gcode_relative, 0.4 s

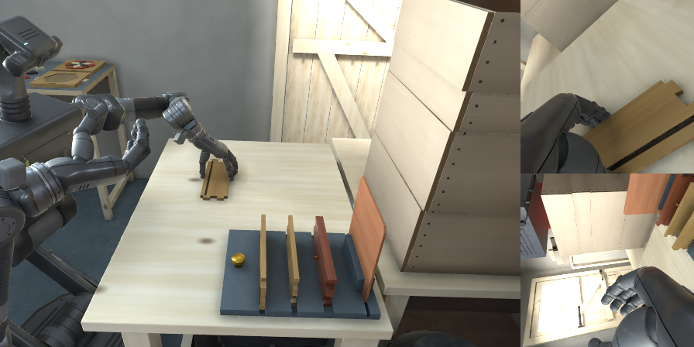R 478 -171 398, -13 86 49, 78 39 -49, 44, tips 15 18 124, 21 76 125, 4 76 125, -12 77 122, -27 79 109. L 441 287 16, 0 1 -100, -96 -29 -1, 76, tips 14 -5 126, 23 -96 127, 3 -96 127, -13 -107 122, -28 -104 102. Base. Camera 837 -628 642, -23 82 -53, 96 29 4

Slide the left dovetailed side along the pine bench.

T1 G91 G1 X-0.2 Y-0.3 Z0.0
T2 G91 G1 X0.0 Y0.0 Z0.0 A0.0 B0.0 C0.0 S58.9
T2 M100 (thumb) -7.0 -11.7 -2.7
T2 M100 (index) 1.3 7.6 0.3
T2 M100 (middle) -3.0 2.9 1.3
